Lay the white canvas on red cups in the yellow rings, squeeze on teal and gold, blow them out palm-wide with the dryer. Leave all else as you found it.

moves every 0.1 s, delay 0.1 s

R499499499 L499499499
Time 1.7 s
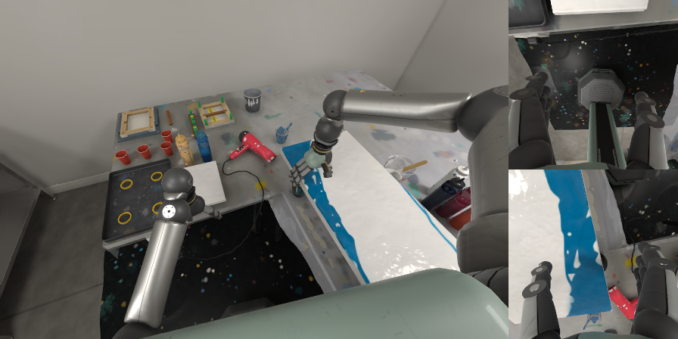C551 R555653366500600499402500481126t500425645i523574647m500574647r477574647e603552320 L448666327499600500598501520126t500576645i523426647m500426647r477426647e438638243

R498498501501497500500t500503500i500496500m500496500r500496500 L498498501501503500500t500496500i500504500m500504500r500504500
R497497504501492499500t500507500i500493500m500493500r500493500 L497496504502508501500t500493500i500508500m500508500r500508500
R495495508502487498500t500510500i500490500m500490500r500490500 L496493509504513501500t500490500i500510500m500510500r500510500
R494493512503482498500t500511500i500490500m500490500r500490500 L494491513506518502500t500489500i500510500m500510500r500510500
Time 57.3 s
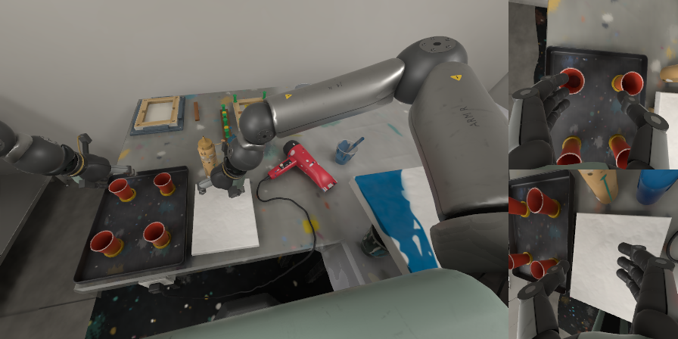C551 R476629335459590516588535531074t500453645i523545647m500545647r477545647e570539332 L394625345504590544598488515074t500547645i523455647m500455646r477455647e358546249

R545506495482503512500 L553483484496502487500
R537505496485502509500e552513476 L554490484495502487500
R528504497488501506500e533509481 L554498484495502486500
R521503498491501505500e524507485 L555505484495501486500
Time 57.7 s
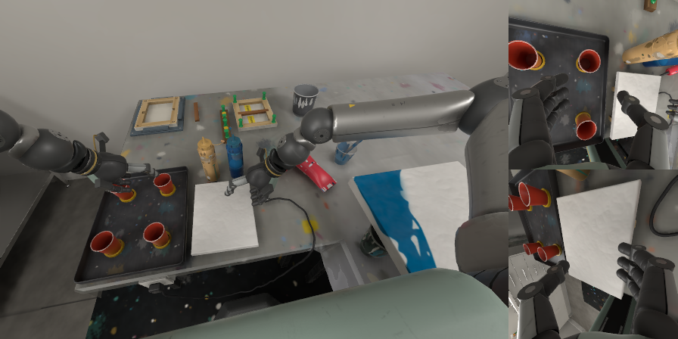C551 R493633333444583497582555515074t500453645i523545647m500545647r477545647e601550322 L417619338522590538595471514074t500547645i523455647m500455646r477455647e358545251

R511502498 L555512483495502487500
L553515484496502487500
L547521485495502487500
L541522487495502488500e506513515
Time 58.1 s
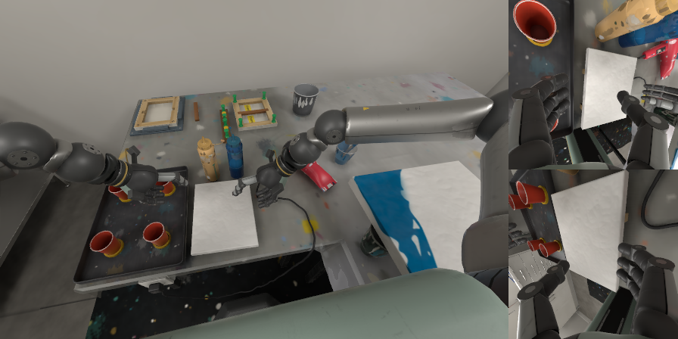C551 R497632332441581492580559511074t500453645i523545647m500545647r477545647e607550317 L441624331541586531587454515074t500547645i523455647m500455646r477455647e359547256

L532519490497501491500
L524514492498501494500
L513507495
L504501498500500499500
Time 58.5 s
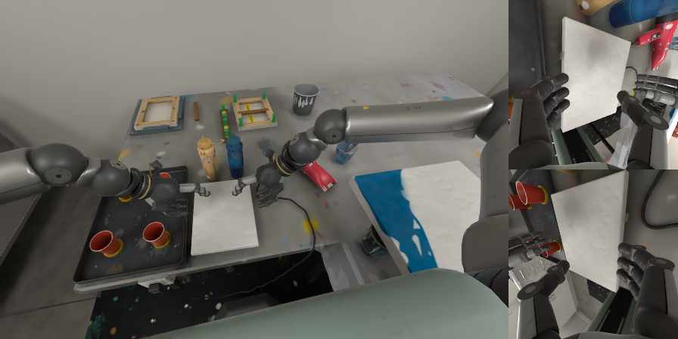C551 R497632332442581492580559511074t500453645i523545647m500545647r477545647e607550317 L454631327551582525582445516074t500547645i523455647m500455646r477455647e362552262

hold
hold
hold
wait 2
L500500499
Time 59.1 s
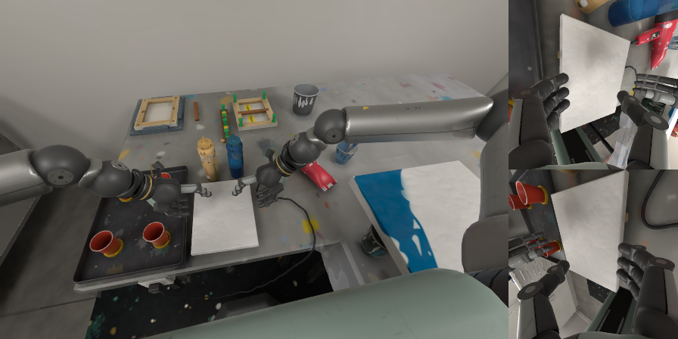C551 R497632332442581492580559511074t500453645i523545647m500545647r477545647e607550317 L454632327551582526581444516074t500547645i523455647m500455646r477455647e362553262

hold
R500499500 L499500499
R499500500 L499500500
hold
R500499499 L500500499
hold
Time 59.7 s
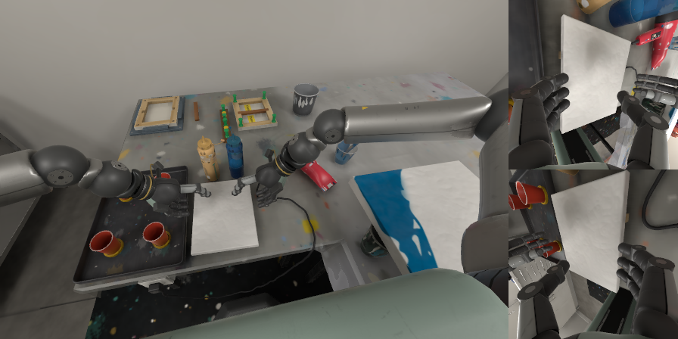C551 R496632332442581492580559512074t500453645i523545647m500545647r477545647e607550318 L454632327551582526581444516074t500547645i523455647m500455646r477455647e362553262

R500501499 L500501498
R499511497 L498510498
R498522496 L496520497
R498528496 L497523497
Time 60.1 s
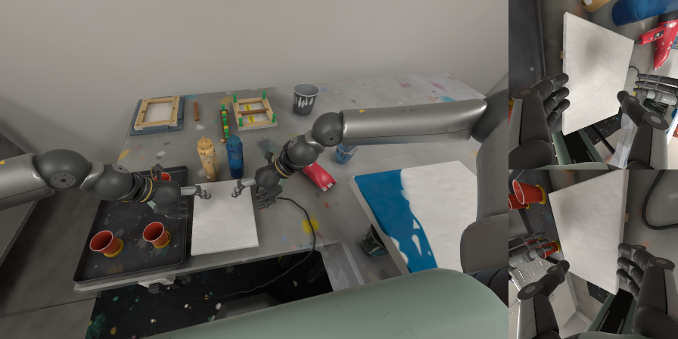C551 R496636332442581492580559512074t500453645i523545647m500545647r477545647e606551318 L453635327551582526582444516074t500547645i523455647m500455646r477455647e362554262

R498529495 L498523497500499500500
R498526496500500500500 L501518498
R498522498 L504513499
R495515498 L506509500
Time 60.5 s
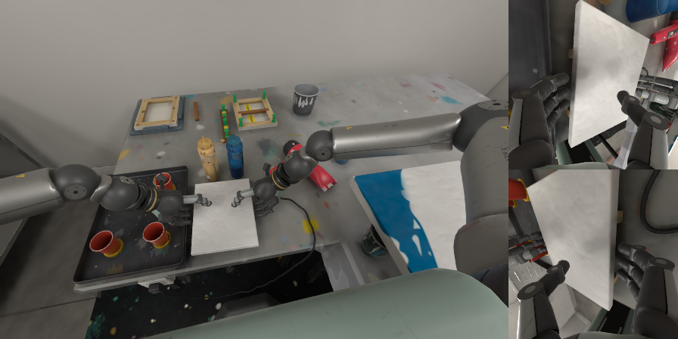C551 R495648330442581492580559512074t500453645i523545647m500545647r477545647e604558319 L453644326551582526581444516074t500547645i523455647m500455646r477455647e362559262

R492509497 L507509500
R489503498 L507508500
R489500498e488498507 L507509500
R493500498e491499505 L507509500r500499499
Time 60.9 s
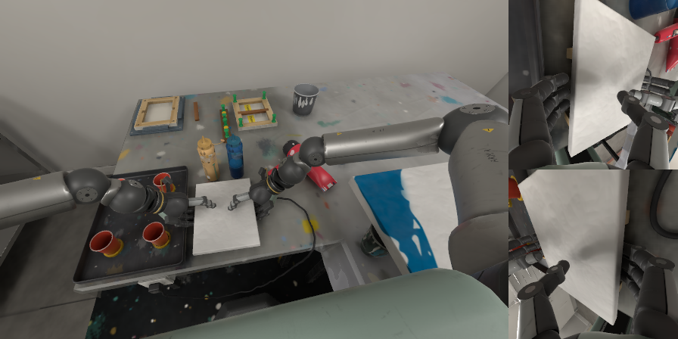C551 R491651330442581492580559512074t500453645i523545647m500545647r477545647e600561321 L456648326551582526582444516074t500547645i523455647m500456647r477455647e363561265

R497500499 L507508500
R497499498 L506505500
R495497498 L505500500m500498500r500499500
R495494498499500500500 L504494500500500499500m500499500
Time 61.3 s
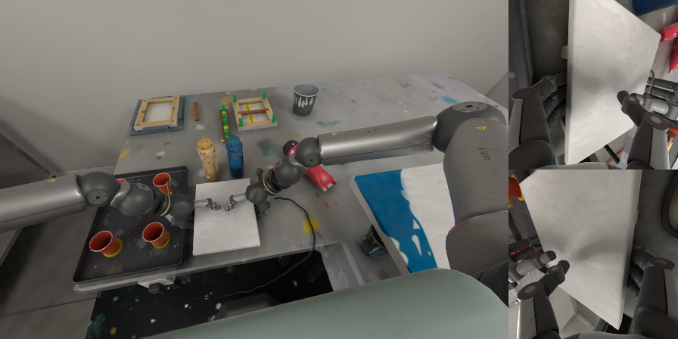C551 R489651330442581492580559512074t500453645i523545647m500545647r477545647e598561323 L458652327551582526582445516074t500547645i523455647m500455646r477455646e365563267

R496490499498500500500 L504490500499500499500
R497488500498500500500 L503488500498500500500
R499486500498500500500 L502485500498500500500
R500480499 L501479500r500501500e500487502
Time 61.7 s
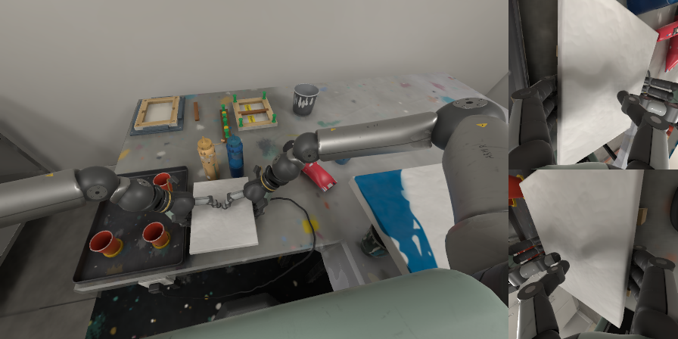C551 R487648330442581490580559510075t500453645i523546647m500546647r477546647e597560323 L460648327551582524581444518075t500547645i523454647m500454646r477454646e366562268

R500474499 L500474499
R496470498 L497471497
R491471496 L492472496
R481476493500499500500 L482476493i500501499r500502500
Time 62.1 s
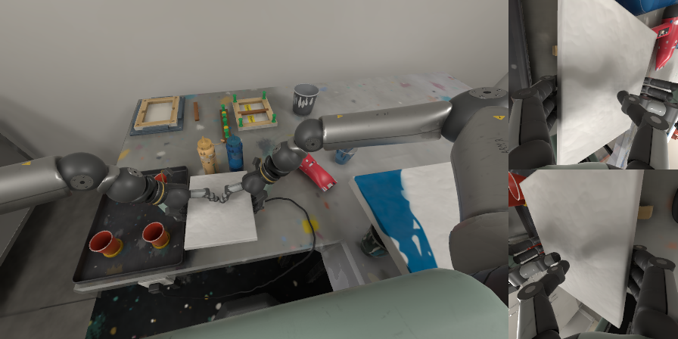C551 R486637329442581490580559509075t500453645i523546647m500546647r477546647e598555323 L458637326551582524581444518075t500547645i523454647m500454646r477454646e364556267

R472482490 L473482491
R466488489e469492514 L467488489499500500500
R464492489i500499500m500499500 L464492489r500502501
R464495490500499500500 L464496490500499500500
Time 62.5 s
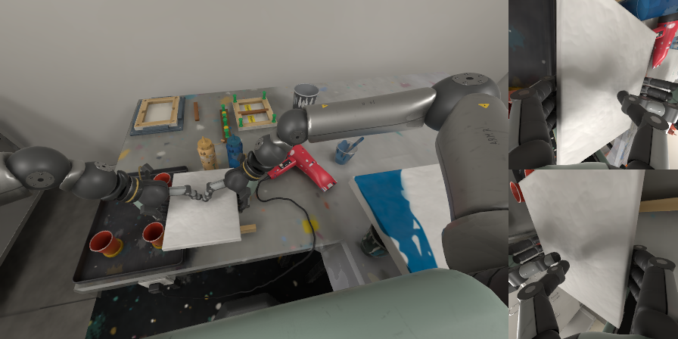C551 R474630326442581489580559510075t500453645i523546647m500546647r477546647e589551327 L446630323551583523581444519075t500547645i523455646m500454646r477454646e359552256

R464496492 L465496492
R465497494 L465496494i500500501
R464497495 L465497496r500502500
R463497497500499501500 L464498498
